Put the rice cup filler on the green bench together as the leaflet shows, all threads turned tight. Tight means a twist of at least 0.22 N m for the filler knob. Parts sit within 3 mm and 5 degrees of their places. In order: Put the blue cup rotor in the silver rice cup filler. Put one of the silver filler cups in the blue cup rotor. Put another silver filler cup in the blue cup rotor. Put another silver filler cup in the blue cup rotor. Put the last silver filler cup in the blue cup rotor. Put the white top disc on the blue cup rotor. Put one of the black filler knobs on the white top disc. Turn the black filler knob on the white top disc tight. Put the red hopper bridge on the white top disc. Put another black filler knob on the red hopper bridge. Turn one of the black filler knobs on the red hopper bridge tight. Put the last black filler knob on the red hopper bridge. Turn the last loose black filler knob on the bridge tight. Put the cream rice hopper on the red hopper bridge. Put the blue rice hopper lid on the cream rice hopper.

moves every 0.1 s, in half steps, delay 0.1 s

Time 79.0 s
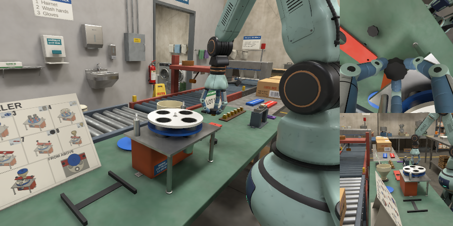C517 R550557448500600501458500409031t500476646i519511647m479512646e570431392

R445448464498464501500
R442452461498464501500
R439458458498464501500
R436466457500464500500
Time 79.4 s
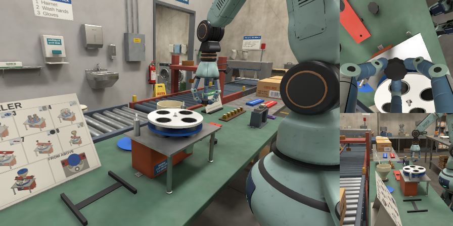C517 R538546440500600500484500401031t500476646i519511647m479512646e571428382

R434470455500464500500
R428478451498464501500
R425488450498466501500
R431498454499472503500
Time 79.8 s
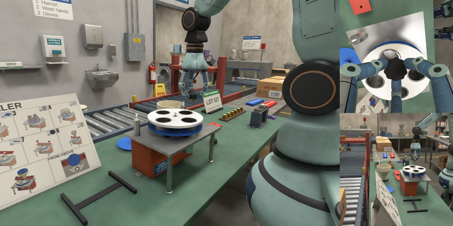C517 R523539430501600501512500401031t500476646i519511647m479512646e571427377

R442508461499476503500
R462516475498484501500t500513494m513490493
R478518486498490501500
R492512494
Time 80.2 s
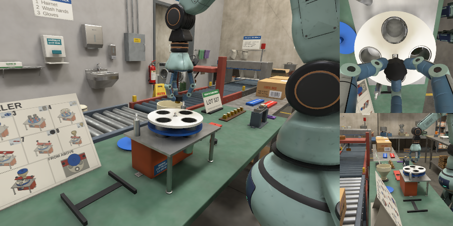C517 R511540422501600501530500404031t500476646i519511647m479512646e567428378

hold
R500500500t500511496i489490494m511493495
Rt500509497i491491495m509494496
Rt500510496
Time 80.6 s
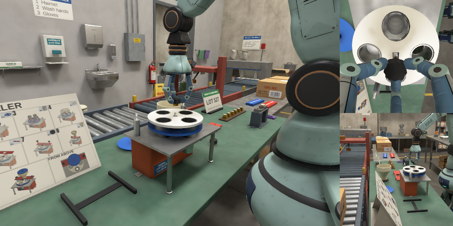C517 R510542422500600500531500405031t500476646i519511646m478511646e566428378

R500504500i491492495
R500510500
R502512499
R502510499
